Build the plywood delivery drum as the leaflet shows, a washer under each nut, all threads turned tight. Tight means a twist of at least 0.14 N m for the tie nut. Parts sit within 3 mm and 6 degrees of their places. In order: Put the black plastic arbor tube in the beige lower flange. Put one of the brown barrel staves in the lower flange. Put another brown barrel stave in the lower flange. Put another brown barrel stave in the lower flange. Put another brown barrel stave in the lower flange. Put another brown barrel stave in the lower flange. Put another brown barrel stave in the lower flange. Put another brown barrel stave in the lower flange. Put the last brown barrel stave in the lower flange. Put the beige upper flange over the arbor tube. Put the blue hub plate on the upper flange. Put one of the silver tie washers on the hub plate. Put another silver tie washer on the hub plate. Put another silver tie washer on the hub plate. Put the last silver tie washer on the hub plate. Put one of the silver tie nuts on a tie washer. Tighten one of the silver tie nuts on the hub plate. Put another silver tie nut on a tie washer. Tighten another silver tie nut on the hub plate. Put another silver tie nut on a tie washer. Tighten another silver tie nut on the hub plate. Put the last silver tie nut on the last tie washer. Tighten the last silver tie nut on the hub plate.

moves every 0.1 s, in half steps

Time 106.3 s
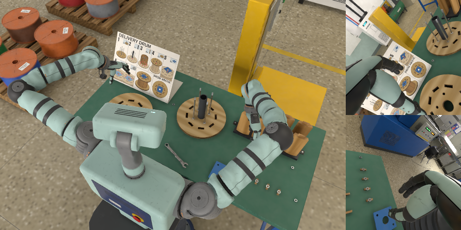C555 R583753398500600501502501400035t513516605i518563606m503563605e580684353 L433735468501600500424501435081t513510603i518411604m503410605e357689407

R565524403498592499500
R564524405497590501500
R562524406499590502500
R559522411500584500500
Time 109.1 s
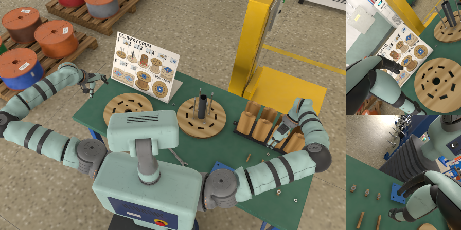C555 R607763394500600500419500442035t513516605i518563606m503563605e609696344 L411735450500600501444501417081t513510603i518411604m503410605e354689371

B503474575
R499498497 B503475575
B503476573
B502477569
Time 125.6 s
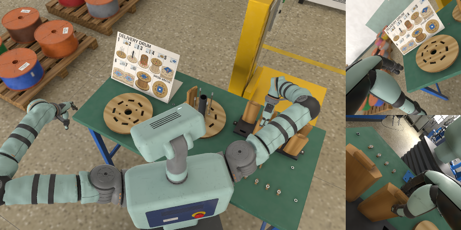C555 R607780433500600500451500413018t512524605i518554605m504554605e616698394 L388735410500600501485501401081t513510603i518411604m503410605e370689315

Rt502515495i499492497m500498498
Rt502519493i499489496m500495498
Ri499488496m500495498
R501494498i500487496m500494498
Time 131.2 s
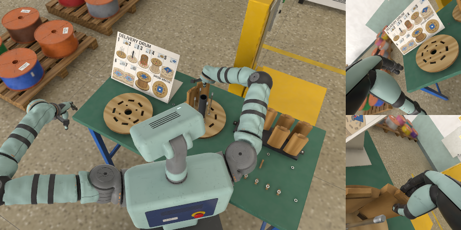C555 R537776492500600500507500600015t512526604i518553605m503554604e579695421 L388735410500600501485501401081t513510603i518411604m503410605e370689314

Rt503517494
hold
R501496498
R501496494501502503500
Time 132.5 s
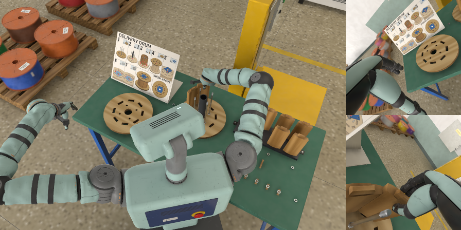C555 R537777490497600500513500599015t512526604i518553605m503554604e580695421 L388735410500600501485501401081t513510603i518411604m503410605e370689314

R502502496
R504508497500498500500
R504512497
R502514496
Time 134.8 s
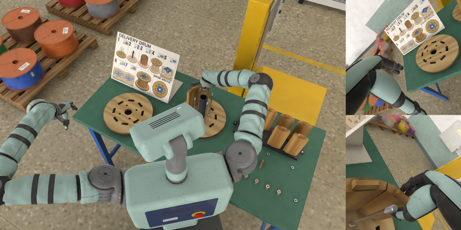C555 R537780490498600500513500599028t513519604i518559605m503559605e580697421 L388735410500600501485501401081t513510603i518411604m503410605e370689314

R501470498
R501448498501500498500
R505440494500500496500
R512442490499504497500t500496500i500503500m500504500
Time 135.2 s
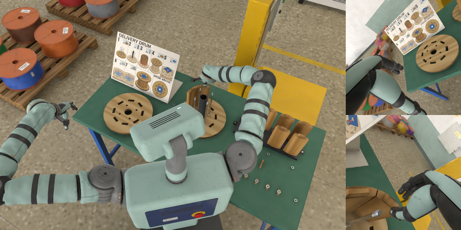C555 R537769489499600500513500599028t513519604i518560605m503559605e581691419 L388735410500600501485501401081t513510603i518411604m503410605e370689314

R522456484498520499500
R533470474498540499500
R550482463498560499500
R564488454501572498500
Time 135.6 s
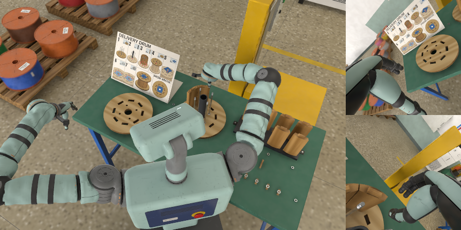C555 R546764483499600500546500589035t513516604i518563605m503563605e583685416 L388735410500600501485501401081t513510603i518411604m503410605e370689314

R573490445501582498500e497474489
R578492439498588499500
R581492438498590499500
R583492439498590499500e518498491
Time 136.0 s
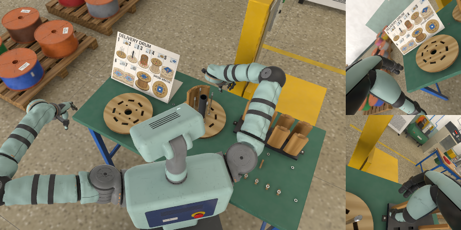C555 R563762470499600501591501541035t513515604i518563605m503563605e585680413 L388735410500600501485501401081t513510603i518411604m503410605e370690314

R583492439498590499500e527508491
R583494439496590498500e531510489
R581496438496590498500
R581498438499592497500e540518483
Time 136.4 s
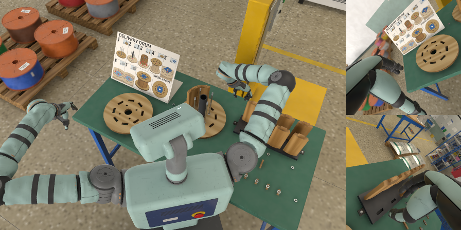C555 R578761458499600500599501483035t513515604i518563605m503563605e593681409 L388735410500600501485501401081t513510603i518411604m503410605e370689314

R581502438499592497500e552528477
R582506441498590499500
R583510439498590499500
R581510438498590499500
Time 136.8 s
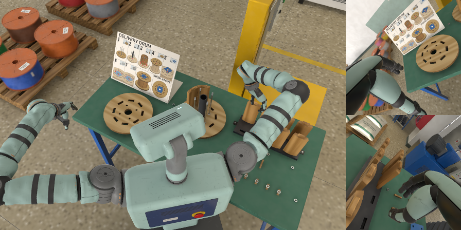C555 R598763444500600500558500418035t513515604i518563605m503563605e605687402 L388735410500600501485501401081t513510603i518411604m503410605e370689314

R581510438498590499500
R580510440498588499500
R580508440500588500500
R578508441500586500500
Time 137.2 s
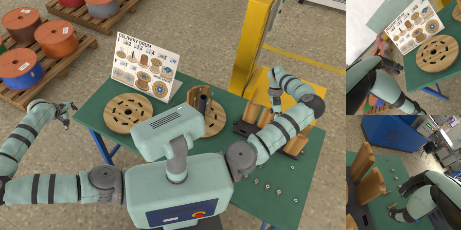C555 R616765431500600500493500400035t513515604i518563605m503563605e617691390 L388735410500600501485501401081t513510603i518411604m503410605e370689315

R568508447500578500500
R553508458498568499500
R535512471498544499500
R520512483500518500500
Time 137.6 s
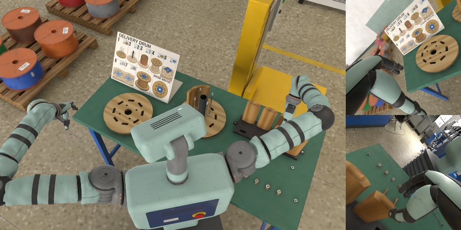C555 R626768423500600500452499412035t513515604i518563605m503563605e623694381 L388735410500600501485501401081t513510603i518411604m503410605e370689315

R509506491
R502500496501500498500
R499496497
R499496497500500500500
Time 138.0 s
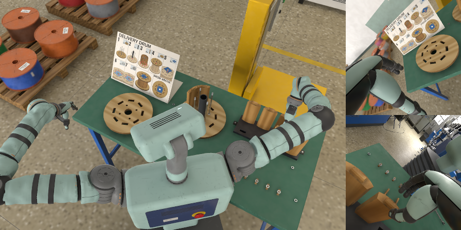C555 R627769422501600500451500413035t513515604i518563605m503563605e623695380 L388735410500600500485500401081t513510603i518411604m503410605e370689315

hold
R499500497
R502514496
R505528496
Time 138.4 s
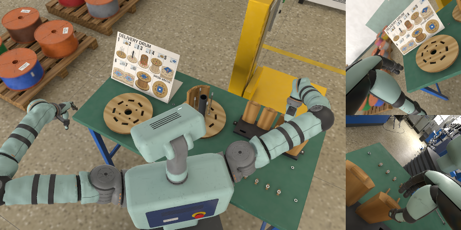C555 R627772422500600500451500413035t513515604i518563605m503563605e623695381 L388735410500600501485501401081t513510603i518411604m503410605e370689315

R505530494
R503530495
R500528496
R500522496
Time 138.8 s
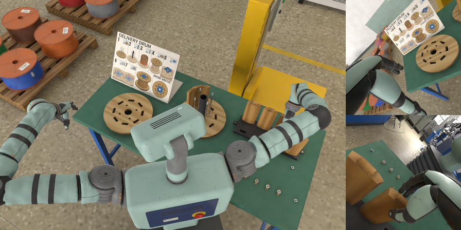C555 R628779421500600499451500413035t513515604i518563605m503563605e622698384 L388735410500600501485501401081t513510603i518411604m503410605e370689315

R501512498
hold
hold
R499496497t500503500i500498500m500498500
Rt500508500i500492500m500493500
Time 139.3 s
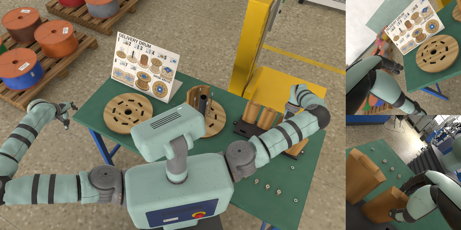C555 R628780421500600500451500413033t513517604i518562605m503562605e622698384 L388735410500600501485501401081t513510603i518411604m503410605e370689315

Rt500512500i500489500m500489500
Rt500511500i500489500m500489500
Rt500502500i500498500m501500500
Rt501508497i499496498m500500499
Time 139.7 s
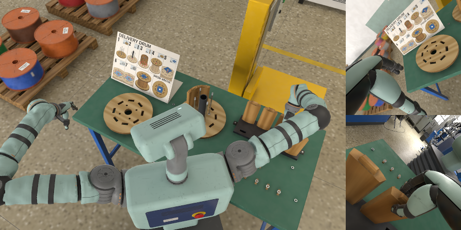C555 R628780421500600500451500413018t513524605i518554606m504555605e622698384 L388735410500600501485501401081t513510603i518411604m503410605e370689315

Rt502516494i499491496m500497498
Rt502518493i499488496m500495498
Ri499487496m500494498
R499488497
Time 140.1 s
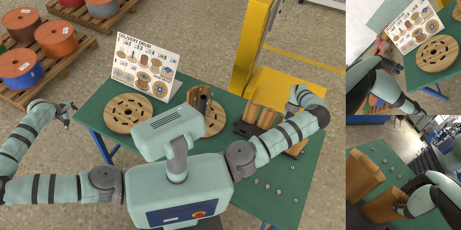C555 R628780421500600500451500413015t513527603i517554605m503555604e622698384 L388735410500600501485501401081t513510603i518411604m503410605e370689315

R499482497
R499478497
R499474497
R499476497
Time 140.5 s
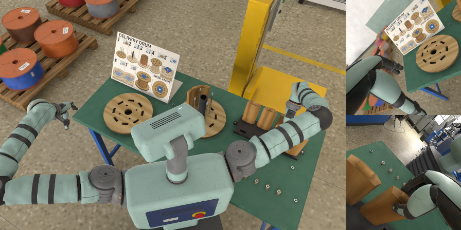C555 R628776421500600500451500413015t513527603i517553605m503554604e623697382 L388735410500600501485501401081t513510603i518411604m503410605e370689315

R499482497
R500488500
hold
hold
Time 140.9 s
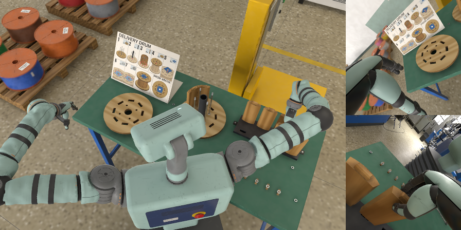C555 R628774422500600500451500413015t513527603i517553605m503554604e623696382 L388735410500600501485501401081t513510603i518411604m503410605e370689315

hold
Rt501516495
hold
R497496496
hold
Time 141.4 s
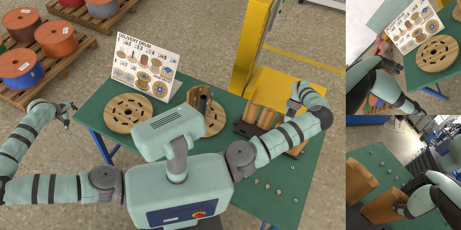C555 R628774421500600500451500413015t512526604i517553605m503554604e623696382 L388735410500600501485501401081t513510603i518411604m503410605e370689315

hold
hold
R477496510500480500500
R453496525500460500500
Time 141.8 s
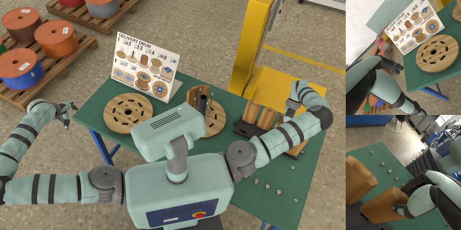C555 R627774422500600500453500412015t512526604i517553605m503554604e622696383 L388735410500600501485501401081t513510603i518411604m503410605e370689315

R441496537500452500500
R431496543500450500500
R427496546500446500500
R427496546502442501500
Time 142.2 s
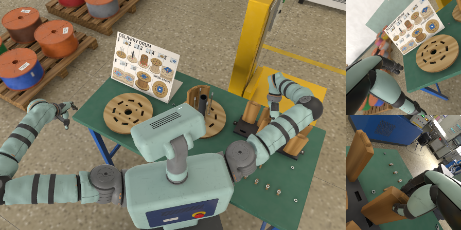C555 R613774431501600499489500401015t512526604i517553605m503554604e616696394 L388735410500600500485500401081t513510603i518411604m503410605e370689315

R428496544502442501500
R428496544500440500500
R429496547500438500500
R430496549502438501500
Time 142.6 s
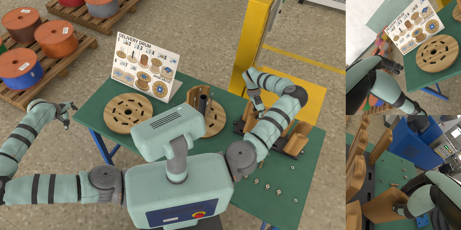C555 R597774442501600500535499406015t512526604i517553605m503554604e606695405 L388735410500600501485501401081t513510603i518411604m503410605e370689315

R431496550502436501500
R433496551500436500500
R438496551500436500500t500517494
R440496552502434501500
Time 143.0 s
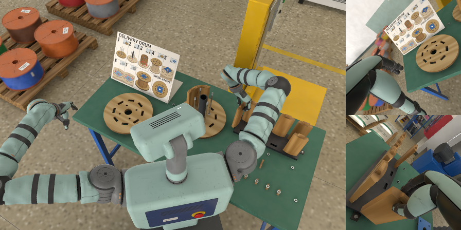C555 R582774454500600499575499434015t512526604i517553605m503554604e592694415 L388735410500600501485500401081t513510603i518411604m503410605e370689314

R442496551502434501500
R445496550502434501500
R450498549502434501500
R452498550502434501500
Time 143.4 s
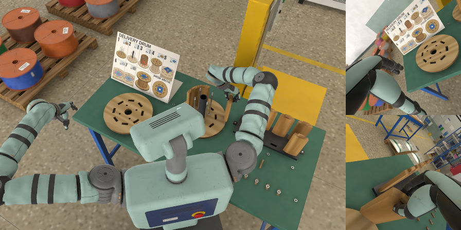C555 R568774467501600499599499486015t511526604i517553605m503554604e582693419 L388735410500600501485501401081t513510603i518411604m503410605e370689314

R455498549502434501500
R456498547502434501500t503516494i500488496
R457500545501436503500
R459502544501438503500
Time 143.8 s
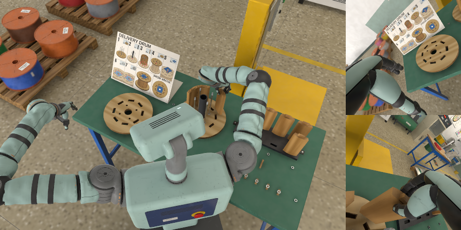C555 R557775478501600499593500536015t511526604i517553605m503554605e577693421 L388735410500600501485501401081t513510603i518411604m503410605e370689314

R466502539502444501500
R476500530502454501500
R490498515501472503500
R501496503
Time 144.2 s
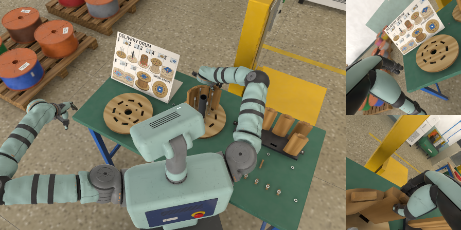C555 R551775485501600499576500565015t511526604i517553605m503554605e577694422 L388735410500600501485501401081t513510603i518411604m503410605e370689314

hold
R504496497502500501500
hold
R501498498
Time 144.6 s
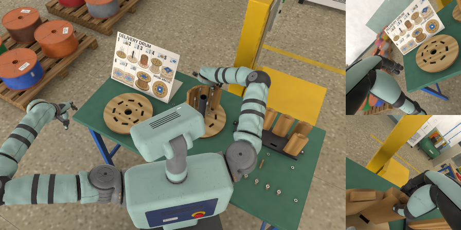C555 R551775485500600500575500566015t511526604i517553605m503554604e577694422 L388735410500600501485501401081t513510603i518411604m503410605e370689314

hold
R498500495501504498500
R494502490503508499500
R495502493503508499500
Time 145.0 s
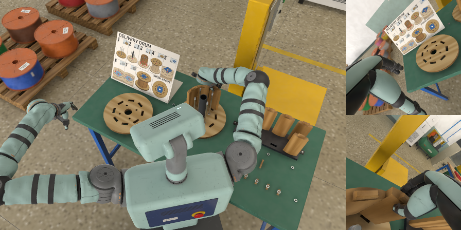C555 R550776484501600501577499564015t511526604i517553605m503554604e576694422 L388735410500600501485501401081t513510603i518411604m503410605e370689314

R498504495
R500502496500502500500
hold
hold
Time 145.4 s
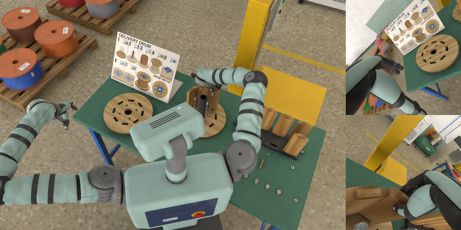C555 R549777484501600501579498562015t511526604i517553605m503554604e575695422 L388735410500600501485501401081t513510603i518411604m503410605e370689314

hold
Rt503516495
R503498499
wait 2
R504496497
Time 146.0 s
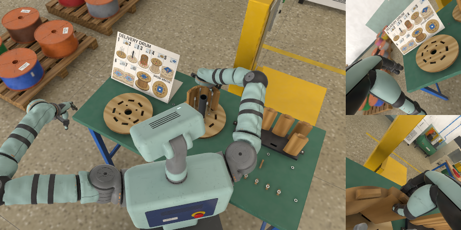C555 R549777484501600501579498562015t512526604i517553605m503554604e575695422 L388735410500600501485501401081t513510603i518411604m503410605e370689314

hold
hold
R501500498500498500500
R499504497498496499500
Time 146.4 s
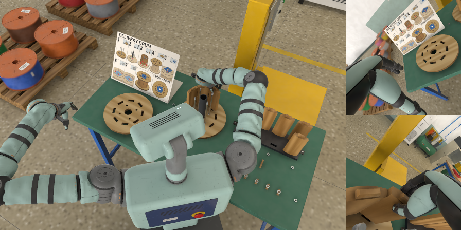C555 R550777484501600501578498562015t512526604i517553605m503554604e575695422 L388735410500600501485501401081t513510603i518411604m503410605e370689314

R499510497
R501514498
R504508497
R504500497
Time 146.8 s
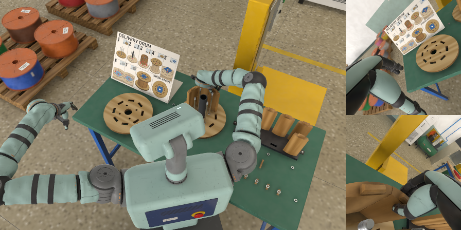C555 R549780484502600500577499563015t512526604i517553605m503554604e575697423 L388735410500600501485501401081t513510603i518411604m503410605e370689314

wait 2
Rt502509498i500494498m500497499
Rt499500500i500499500m500499500
Rt500499500i500501500m500501500
Rt500499500i500502500m500502500
Rt500499500i500502500m500503500
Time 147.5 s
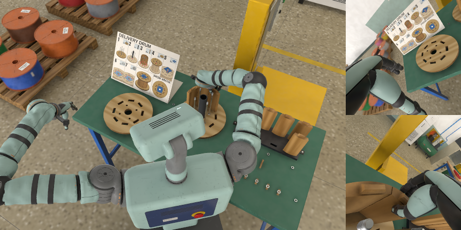C555 R549780484502600500577499563019t512524604i518555605m503556605e575697423 L388735410500600501485501401081t513510603i518411604m503410605e370689314

Rt500498500i500503500m500503500
Rt500497500i500503500m500503500
Rt501496500i500503500m500501500
Rm500501500
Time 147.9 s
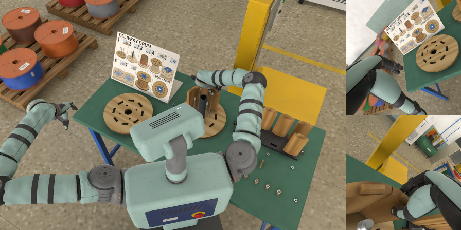C555 R549780484502600500577499563025t512521604i518558605m503559605e575697423 L388735410500600501485501401081t513510603i518411604m503410605e370689314

Ri500502500
hold
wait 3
R501482498499500502500
R501456498
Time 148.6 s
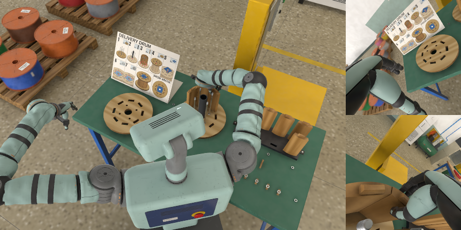C555 R549779484501600500577499563027t512520604i518559605m503559605e575696423 L388735410500600501485501401081t513510603i518411604m503410605e370689314

R505440496
R508440493
R518450487499510502500t500496500i500504500m500504500
R529466479499524502500
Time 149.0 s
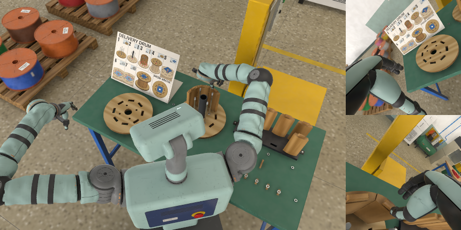C555 R551767482500600500579500561029t512519604i518560605m503560605e578688420 L388735410500600501485501401081t513510603i518411604m503410605e370689314

R542482470500538500500i500503500
R558494458500550500500
R576498444500562500500
R591500432498572499500
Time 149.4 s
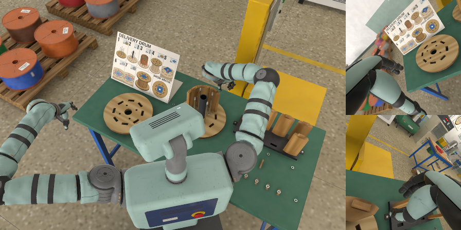C555 R563765474500600501596500528035t512516604i518563605m503563605e584686416 L387735410500600501485501401081t513510603i518411604m503410605e370689314

R599500425498580499500
R605500423498584499500
R605500423498584499500
R603502422498586499500
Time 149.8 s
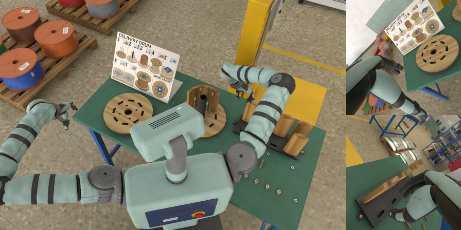C555 R585765457499600501594501467035t512516604i518563605m503563605e596686409 L388735410500600501485501401081t513510603i518411604m503410605e370689314

R603502422498586499500
R603502422498584499500e569526448
R603502422498584499500e567524440
R605502421498584499500
